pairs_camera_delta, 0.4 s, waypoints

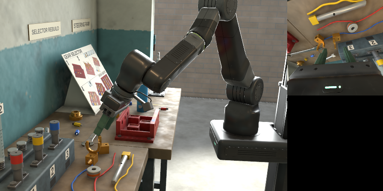R -124 99 987, -48 81 34, -32 20 -93, 52. Base. Camera 477, 3 -96 -27

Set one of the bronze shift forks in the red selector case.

position x=-14 y=+37 z=+4 rotation rx=+2.9 ry=-3.1 rz=+0.3
